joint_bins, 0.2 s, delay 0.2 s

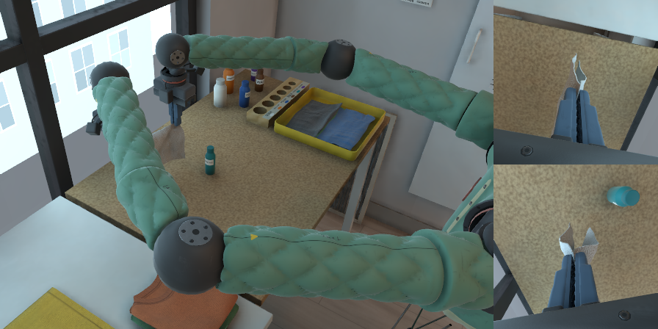R joints 94 10 -82 65 90 -99 -32, 928 95 952, -1 0 -100, -100 3 1, 2. L joints 99 41 -92 77 96 -95 -56, 935 305 953, 0 0 -100, 100 -3 0, 2. Torso joints 502. Base. Camera 225 941 1661, 38 -69 -62, -85 -52 6

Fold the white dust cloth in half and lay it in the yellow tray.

132 127 129 125 130 125 127 0 132 127 129 126 130 124 127 0 128 128 128 128
